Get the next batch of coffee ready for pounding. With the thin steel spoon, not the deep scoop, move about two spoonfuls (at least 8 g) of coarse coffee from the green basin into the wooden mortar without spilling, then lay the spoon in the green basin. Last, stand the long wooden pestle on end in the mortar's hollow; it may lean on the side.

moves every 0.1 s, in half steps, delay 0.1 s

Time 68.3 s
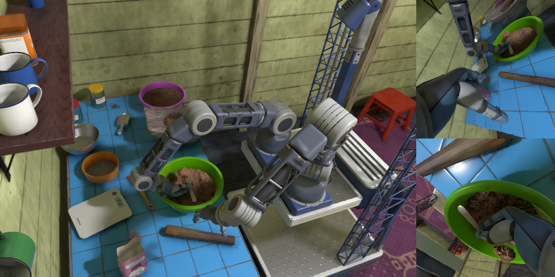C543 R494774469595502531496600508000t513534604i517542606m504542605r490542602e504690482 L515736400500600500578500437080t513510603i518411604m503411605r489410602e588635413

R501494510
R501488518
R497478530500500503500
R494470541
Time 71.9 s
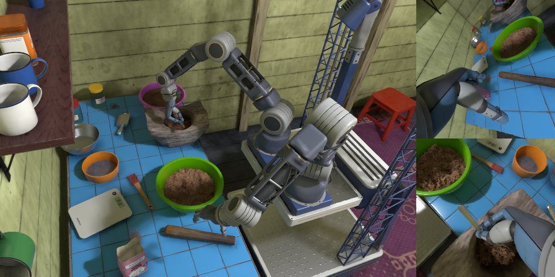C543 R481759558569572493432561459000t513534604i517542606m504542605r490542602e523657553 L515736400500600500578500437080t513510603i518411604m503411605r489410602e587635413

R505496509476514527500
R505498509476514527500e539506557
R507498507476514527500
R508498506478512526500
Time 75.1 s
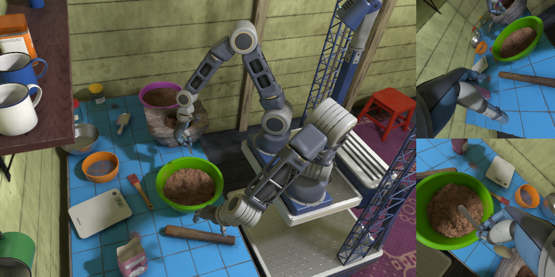C543 R492752507552585494418548468000t513534604i517543606m504542605r490542602e541635530 L515736400500600500578500437080t513510603i518411604m503411605r489410602e587635413

R517576419514496492500
R517580419514496492500
R517578421513496493500
R514576427513496493500
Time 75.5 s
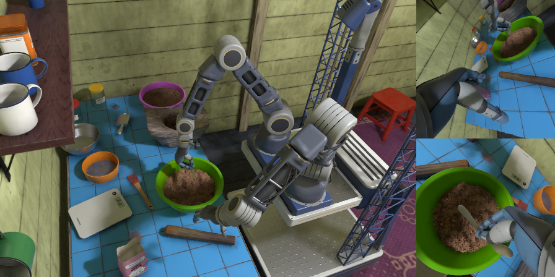C543 R496768489557582505422556471000t513534604i518543605m504543605r489542602e528643514 L515736400500600500578500437080t513510603i518411604m503411605r489410602e587635413

R512572442513498493500
R509564459512498495500
R505552476510498499500
R503542489510498499500
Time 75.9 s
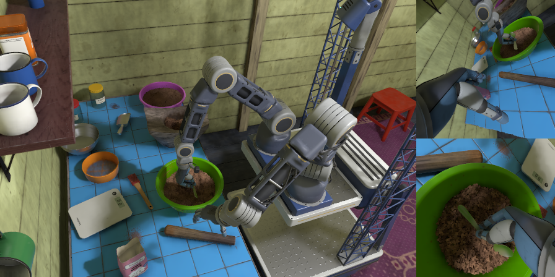C543 R498783478561578513426562475000t513534604i518543605m504543605r489542602e520654496 L515736400500600500578500437080t513510603i518411604m503411605r489410602e587635413

R503530497507500499500
R503518500
R500508500501500501500
Rt502521490i498486494m499495497
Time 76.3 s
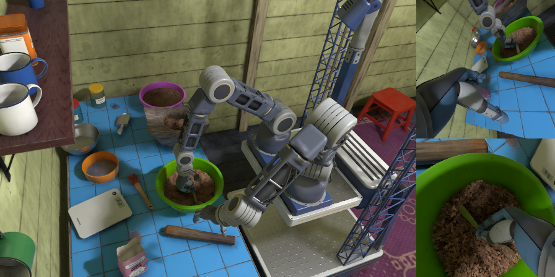C543 R498788478561577517426563477000t513534604i518543605m504542605r490542602e518659489 L515736400500600500578500437080t513510603i518411604m503411605r489410602e587635413

hold
hold
Rt502522490i495485493m501493497
hold
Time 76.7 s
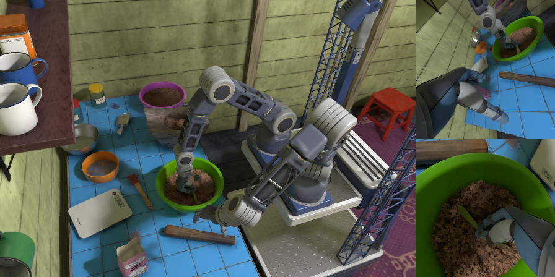C543 R498788477561578517426563478000t514534604i521542606m503542604r489542602e518659489 L515736400500600500578500437080t513510603i518411604m503411605r489410602e587635413

hold
hold
hold
Rt501516493i497490495m500498498r500502500
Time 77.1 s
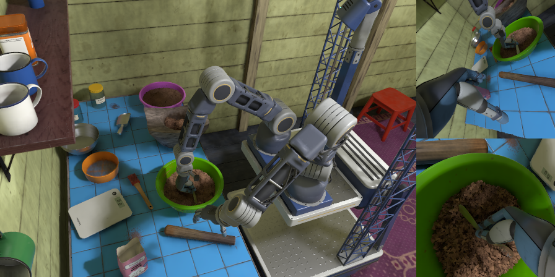C543 R498788477561578517426563478000t514534604i520543606m504542605r490542602e518659489 L515736400500600500578500437080t513510603i518411604m503411605r489410602e587635413

Rt499499499i499503500m500509501r499513502
Rt499484500i499517500m500517501r499516501
Rt499480500m500519500r500516500
Rt499482501i499518499r501509499
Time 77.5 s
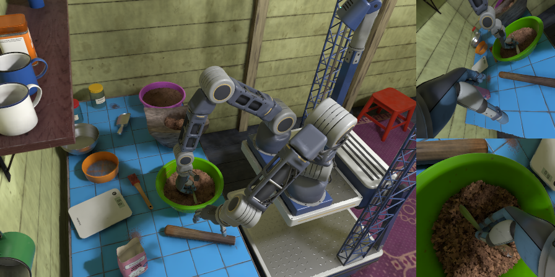C543 R498788477561578517426563478012t513527604i518551606m503553606r489555603e518659489 L515736400500600500578500437080t513510603i518411604m503411605r489410602e587635413

R501502501t500491500i499509499r501507499
Rt500498500
hold
R501500501
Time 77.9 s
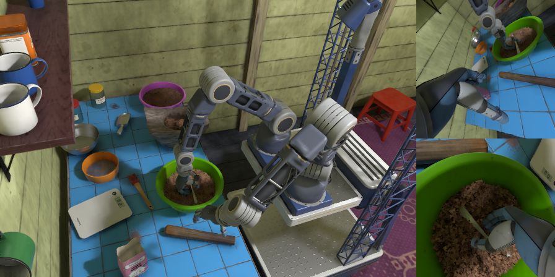C543 R498788478561578517426563478035t513515604i517563605m503563605r490563602e518659489 L515736400500600500578500437080t513510603i518411604m503411605r489410602e587635413

hold
hold
hold
R499498501
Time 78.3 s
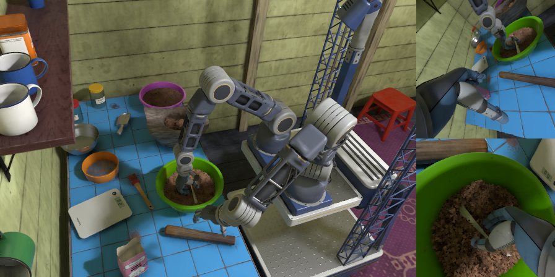C543 R498788478561578517426563478035t513515604i517563605m503563605r490564602e518659489 L515736400500600500578500437080t513510603i518411604m503411605r489410602e587635413

R494494500
R489484497
R482472495
R479452495
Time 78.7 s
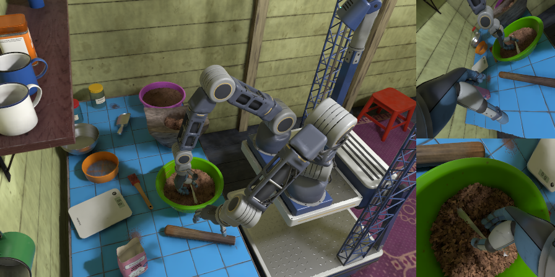C543 R496786477561578517426563477035t513515604i517563605m503563605r490564602e518658489 L515736400500600500578500437080t513510603i518411604m503411605r489410602e587635413

R478434493
R480424494
R485422495
R489436497
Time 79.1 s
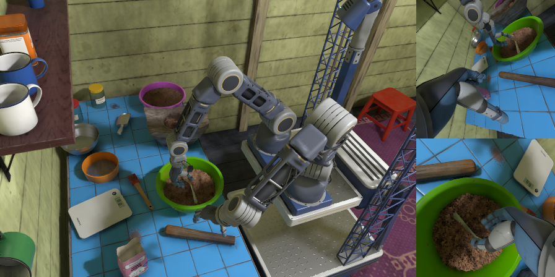C543 R491771476561578517426563478035t513515604i517564605m503563605r490564602e524651491 L515736400500600500578500437080t513510603i518411604m503411605r489410602e587635413

R493456498
R497478500
hold
hold
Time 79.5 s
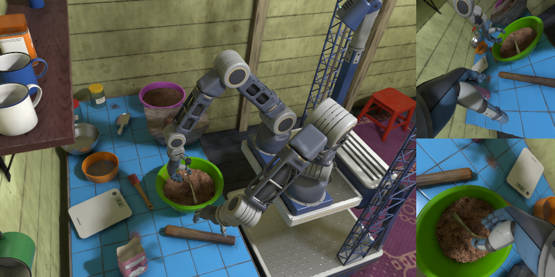C543 R490763475561578517426563478035t513515604i517564605m503563605r490564602e529646493 L515736400500600500578500437080t513510603i518411604m503411605r489410602e587635413

hold
R502492511501502501500 L500504506500506500500t500494501i500506501m500507500r500507500
R502478523501504504500 L498510513500512500500t500489501i500512501m500512500r500512500
R506462538500506508500 L495516521500520500500t500487501i500512501m500512500r500512500
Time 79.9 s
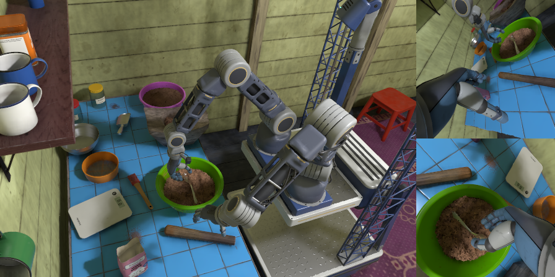C543 R490762477560578517425563479035t513515604i517564605m503563605r490564602e530645493 L515737401500600500576500435080t513507604i518415605m503414605r490414602e587635413

R508448556500510511500 L492522527500526500500t500495500i500504500m500505500r500505500
R510434570501512513500 L489528532500532500500t500496500i500503500m500504500r500504500
R510430578501512513500 L490530536500536500500t500490500i500506500m500503500
R511434585499514514500 L489530538499538501500t500498500i500502500m500502500
